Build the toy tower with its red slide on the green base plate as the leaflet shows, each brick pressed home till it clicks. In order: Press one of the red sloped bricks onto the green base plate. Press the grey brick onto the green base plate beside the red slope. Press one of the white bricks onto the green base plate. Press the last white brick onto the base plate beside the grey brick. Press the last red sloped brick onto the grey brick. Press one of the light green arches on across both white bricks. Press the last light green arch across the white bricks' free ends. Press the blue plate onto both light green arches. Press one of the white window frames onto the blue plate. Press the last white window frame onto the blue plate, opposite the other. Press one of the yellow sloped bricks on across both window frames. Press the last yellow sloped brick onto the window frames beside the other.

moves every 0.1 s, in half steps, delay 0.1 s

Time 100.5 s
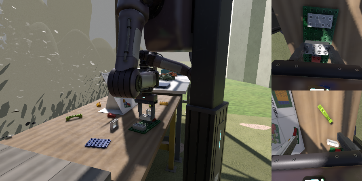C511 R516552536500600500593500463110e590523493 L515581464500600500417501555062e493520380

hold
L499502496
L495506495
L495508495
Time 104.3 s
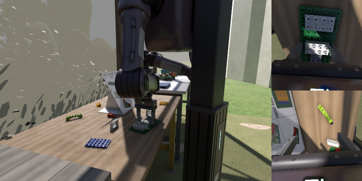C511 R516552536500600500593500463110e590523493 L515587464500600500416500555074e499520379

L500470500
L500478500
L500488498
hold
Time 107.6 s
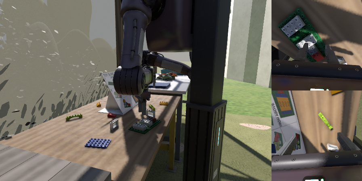C511 R519552543500600500593500462110e593523500 L509577472500600500476500597045e498519384

L462500505502568500500
L462500505500568500500
L463498509500570500500
L463500513500570500500
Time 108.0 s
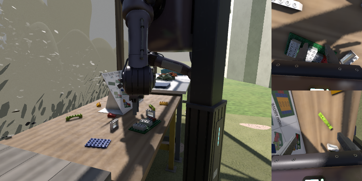C511 R519552543500600500593500462110e593523500 L499577473500600500535500594045e506519384

L465500513500570500500
L466500516500570500500
L468498518502570500500
L467498520502568500500
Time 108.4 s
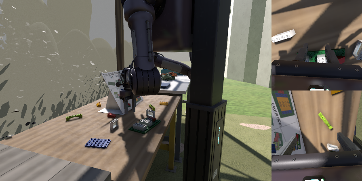C511 R519552543500600500593500462110e593523500 L492577476501600500574500567045e510520388

L467498520500568502500
L469498522500570502500
L469500522500570500500
L470500525500570500500
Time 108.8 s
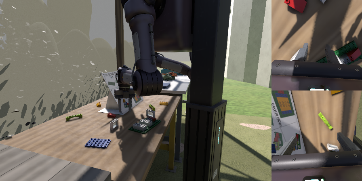C511 R519552543500600500593500462110e593523500 L484577482500600500599500513045e513523398

L470498525500570500500
L470498525500568500500
L472498525502568500500
L472500525502570500500
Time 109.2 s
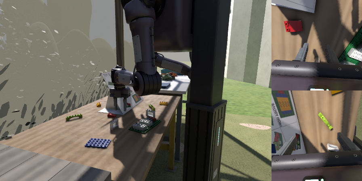C511 R519552543500600500593500462110e593523500 L477577488500600499592500460045e512524407

L470500525500570500500
L470500525500570500500
L472500525500568500500
L472500525500568500500
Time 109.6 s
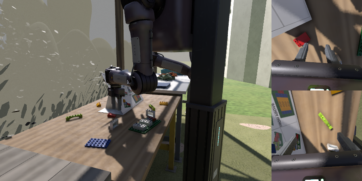C511 R519552543500600500593500462110e593523500 L472577493500600500563500423045e509524415

L473502523502568500500
L475504521502568500500
L478504518500562500500
L485506513500552500500
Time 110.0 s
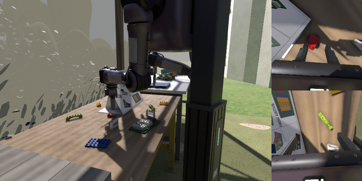C511 R519552543500600500593500462110e593523500 L465578499500600500510500400045e502523425

L493508507500540500500
L498508502500524500500
L500504500500510500500
hold
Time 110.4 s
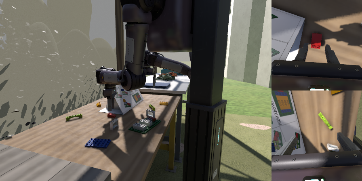C511 R519552543500600500593500462110e593523500 L463580501500600500485500401045e499522426

hold
L500512498500500502500
L500524500500502502500
L500532502
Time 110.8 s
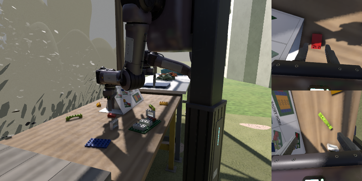C511 R519552543500600500593500462110e593523500 L463581501500600500483500401045e497522426

L500534502
L500530500
L500522498
L500514498502500500500
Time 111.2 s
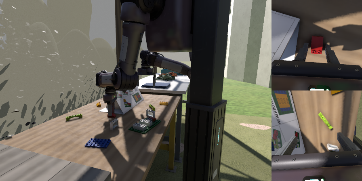C511 R519552543500600500593500462110e593523500 L463588501500600499482499402045e490522423

L500508498
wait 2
L502498498500500500460
L502498498500500500460
L502498498500500500460
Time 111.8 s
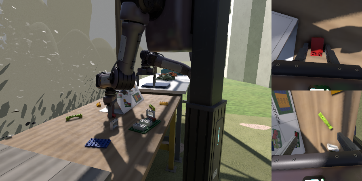C511 R519552543500600500593500462110e593523500 L463591501500600500482500402045e489522422

hold
hold
L500500498500500500469
hold
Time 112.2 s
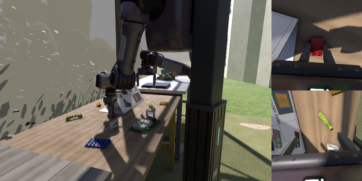C511 R519552543500600500593500462110e593523500 L463591501500600500482500402030e489522422

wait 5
L502480498500490500500
L509460496500476500500
L532450484500464500500
L557448469500454500500
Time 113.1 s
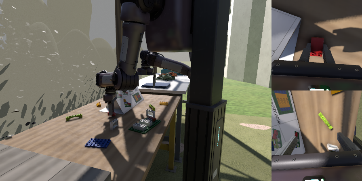C511 R519552543500600500593500462110e593523500 L464585501500600500495500400030e497523422

L583458456500450502500
L601474445498448502500
L610488443498448500500
L612496443500450498500
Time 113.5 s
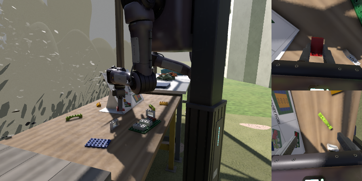C511 R520552543500600500593500462110e593523500 L481578492499600500528500404030e510524412

L612500443500450498500
L610502443500450498500
L601504447500452500500
L587506454500454498500
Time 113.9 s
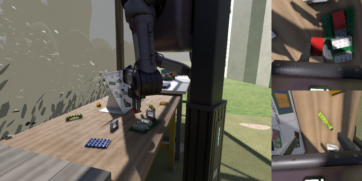C511 R519552543500600500593500462110e593523500 L505577480499600500563500422030e511522393

L564508466500462498500
L545510479500472498500
L525510489500484500500
L509508494500492500500
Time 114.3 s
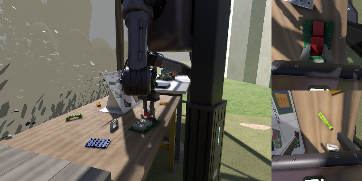C511 R519552543500600500593500462110e593523500 L520579472500600500582500443030e503519385

L502504498
hold
hold
L500500498
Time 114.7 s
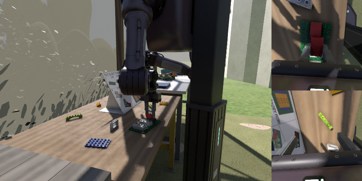C511 R519552543500600500593500462110e593523500 L521580471500600500584500446030e501519385

hold
L496502501
L493504505
L495504505500502500500
L498504502
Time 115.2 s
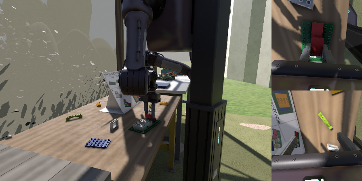C511 R519552543500600500593500462110e593523500 L520581472500600500584500446030e501520386

L498508500
L500510498
L500506498
L500502498
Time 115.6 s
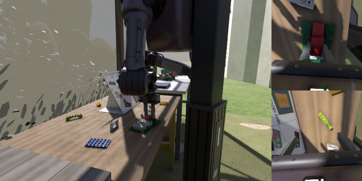C511 R519552543500600500593500462110e593523500 L520583472500600500584500445030e501520386

hold
L502500498
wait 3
L500502498
L502504498
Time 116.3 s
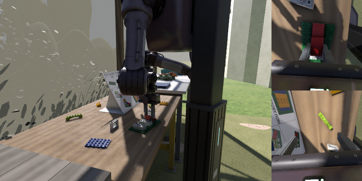C511 R519552543500600500593500462110e593523500 L520583472500600500584500445030e501520386

L500504500
L500504502500498500500
L500504502500496500500
L501504496502500502500
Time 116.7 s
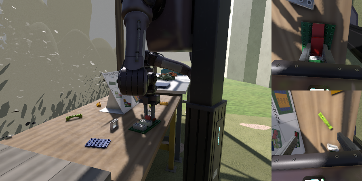C511 R519552543500600500593500462110e593523500 L520583473500600500584500446030e500520387

L504506493502506502500
L501510494500504500500
L501514496498500500500
L501518496498498500500
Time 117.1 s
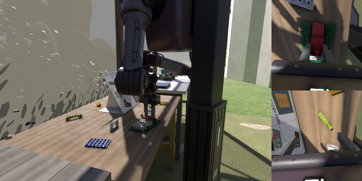C511 R519552543500600500593500462110e593523500 L520583473499600501583501445030e499520387

L499522496
hold
hold
L499510496
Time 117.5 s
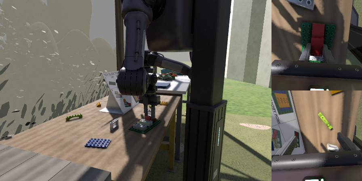C511 R519552543500600500593500462110e593523500 L520584473500600500584500446030e500520387

L499504496500500500512
L499502496
hold
hold
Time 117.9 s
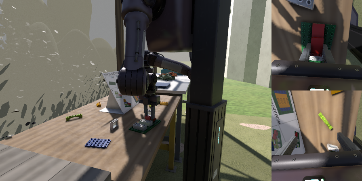C511 R519552544500600500593500462110e593523500 L520584473500600500584500446030e500520387

hold
hold
L502494500
L502474500
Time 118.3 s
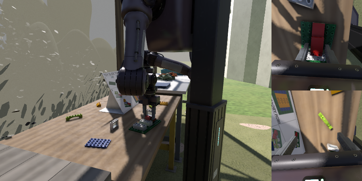C511 R519552543500600500593500462110e593523500 L520584472500600500584500446042e500520387

L498454500500498500496
L478454498500486500500
L453464499500472500500
L429482500500454500500
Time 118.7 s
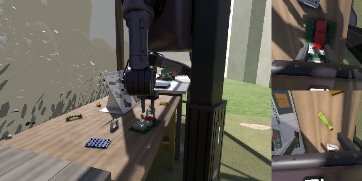C511 R519552543500600500593500462110e593523500 L516576472500600500588500452042e505519385

L410498500500440502500
L403504505502434502500
L405506507502434502500
L404504511500434502500
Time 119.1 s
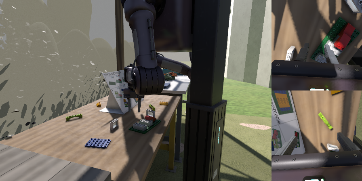C511 R519552543500600500593500462110e593523500 L497575473500600500600500496042e512519385

L405502513500434502500
L407500516500434500500
L407500518500434500500
L407500518500434502500
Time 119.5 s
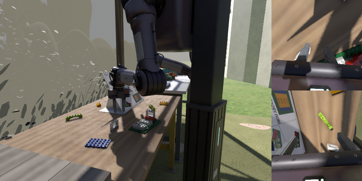C511 R519552543500600500593500462110e593523500 L475576477501600500589500546038e515522394

L407498518500434502500
L406498520502434502500
L406498520502434502500
L406498520500434502500
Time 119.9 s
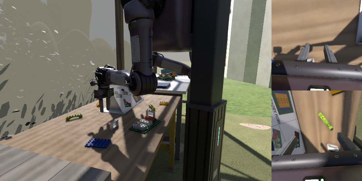C511 R519552543500600500593500462110e593523500 L452576482500600500549500587038e506524410

L408498520500436500500
L408498520500436500500
L407500518500434502500
L407500518500434502500
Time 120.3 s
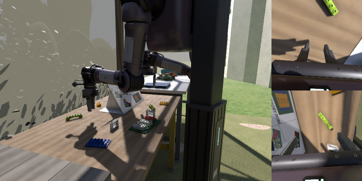C511 R519552543500600500593500462110e593523500 L433576486501600499507501600038e497523419

L410502518502436502500
L419504518502438502500
L430506514500442500500
L449510510500452500500
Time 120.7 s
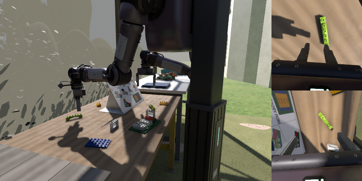C511 R519552543500600500593500462110e593523500 L412578491501600499454501589038e481517434

L468514506500464502500
L485512501500478502500
L496506499502490502500
hold
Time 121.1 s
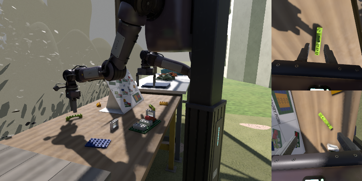C511 R519552543500600500593500462110e593523500 L407580492501600499438501578038e478514438

hold
hold
hold
L500510502500502500500
L499522504500504500493
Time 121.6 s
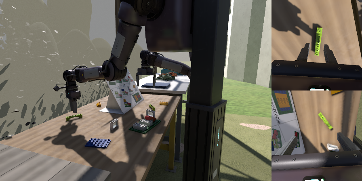C511 R519552543500600500593500462110e593523500 L407580492500600500438500578038e478514438

L502528502
L504530501
L502526500
L500520500
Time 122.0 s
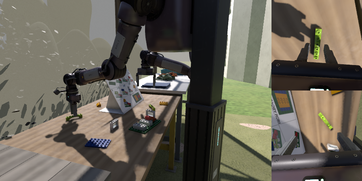C511 R519552543500600500593500462110e593523500 L407587493500600500439500579038e478513441

L500512498
L502506498
hold
hold
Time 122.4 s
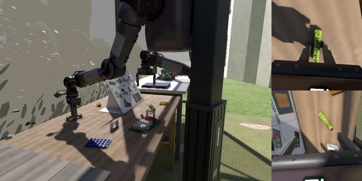C511 R519552543500600500593500462110e593523500 L407590493500600500439500579031e477512442

L500498498500500500469
hold
hold
hold
hold
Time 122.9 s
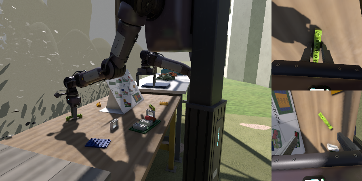C511 R519552543500600500593500462110e593523500 L407590493500600500439500579019e477512442

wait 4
L502498498
hold
L502496498
hold
hold
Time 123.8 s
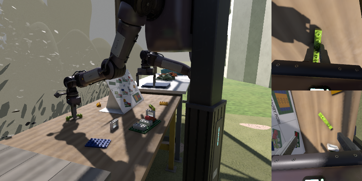C511 R519552543500600500593500462110e593523500 L407590493500600500439500579014e477512442

hold
L505480497500498500500
L509460496500496500500
L524442491500494500500
L546434483500492500500
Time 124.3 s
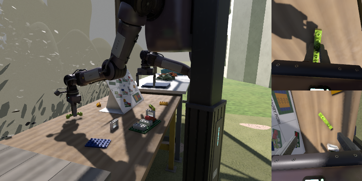C511 R519552543500600500593500462110e593523500 L408586493500600500438500578014e478513440

L577444475500490500500
L605462466500490500500
L618480463500490500500
L620492463498490498500
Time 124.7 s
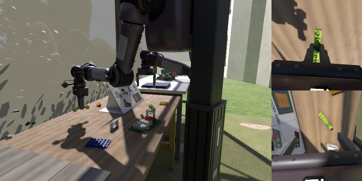C511 R519552543500600500593500462110e593523500 L423574487499600500433499574014e488521427

L620498461498490498500
L618500461500490500500
L620500461500490500500
L620500461498490498500
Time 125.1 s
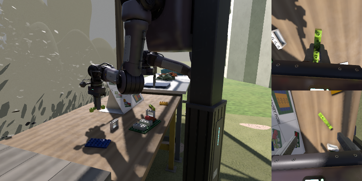C511 R519552543500600500593500462110e593523500 L450573479499600500427499569014e498524407

L618502461498490498500
L618502463500490500500
L618500463500490500500
L616500462500490500500
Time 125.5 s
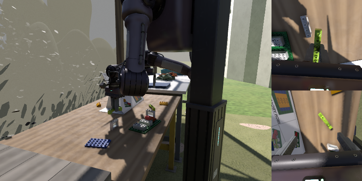C511 R519552543500600500593500462110e593523500 L476573471499600500422500563014e500521390

L605502466500490498500
L592506472500490498500
L572508478500492500500
L548508483500496500500
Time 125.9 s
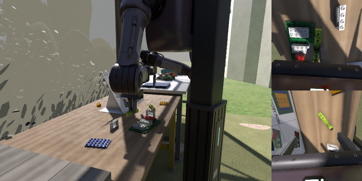C511 R519552543500600500593500462110e593523500 L501574463500600500417500556014e492516380

L526508493
L511508496500498498500
L502504498500498500500
hold
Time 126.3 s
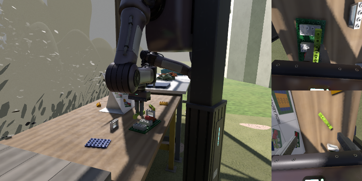C511 R519552543500600500593500462110e593523500 L506576461500600500416500555014e493516379

L500500500
hold
hold
hold
L498504498500500498500
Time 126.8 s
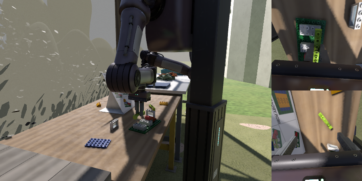C511 R519552543500600500593500462110e593523500 L506576462500600500416500555014e493516379

L495510497
L497516495
L500518498
L502518498
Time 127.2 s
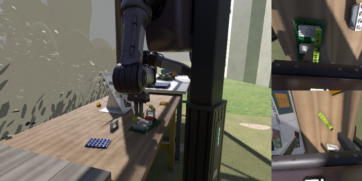C511 R519552543500600500593500462110e593523500 L505578461501600500416501555014e499516378

L504514499
L504510499
hold
L502500500
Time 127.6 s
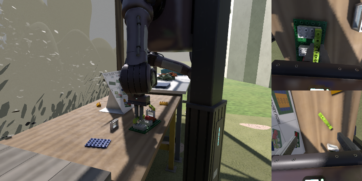C511 R519552543500600500593500462110e593523500 L506582461501600500416501555014e504516378

L500500500
hold
hold
L502500498
L502502498
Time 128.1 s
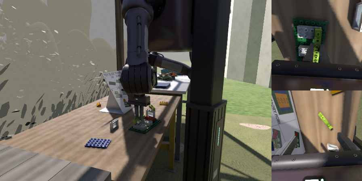C511 R519552543500600500593500462110e593523500 L506582461501600500416501555014e504516378

L500504498
L500504500500498500500
L500502500
L500500500500498500500
